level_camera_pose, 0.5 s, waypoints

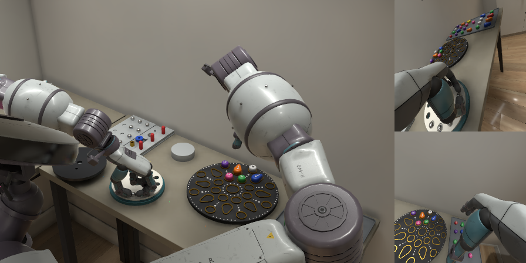R 173 683 1059, 0 100 0, 80 0 60, 119, tips 21 -14 152, 30 130 154, 6 130 155. L -168 939 1108, -7 100 -1, -98 -7 -16, 3, tips 24 -41 133, 27 -74 135, 9 -55 81. Camera 962, 1 54 84, 100 -2 0
R543671515500600500580500560119t500500500i500500500m500500500 L458735527493600499402493484003t500500500i500500500m500500500

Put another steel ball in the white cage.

L458734527493600499402493484008t500504500i499495500m500500508
